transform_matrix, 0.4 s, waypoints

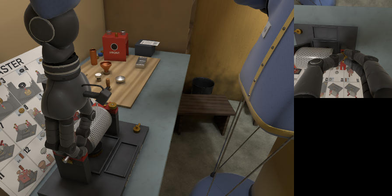R 622 374 951, 1 -1 -100, 11 99 -1, 0, tips 0 -8 173, 15 11 176, -15 14 177. Camera 420 673 1293, 13 -83 -55, -98 -18 3
matrix: -0.993 0.114 0.011 0.622 0.114 0.993 -0.011 0.374 -0.013 -0.010 -1.000 0.951; gripper: 0.000; thumb: 0.000 -0.008 0.173; index: 0.015 0.011 0.176; middle: -0.015 0.014 0.177

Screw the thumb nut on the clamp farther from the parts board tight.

matrix: -0.661 0.750 0.006 0.619 0.750 0.661 0.001 0.376 -0.003 0.005 -1.000 0.949; thumb: 0.000 0.013 0.160; index: 0.015 -0.007 0.167; middle: -0.015 -0.006 0.167
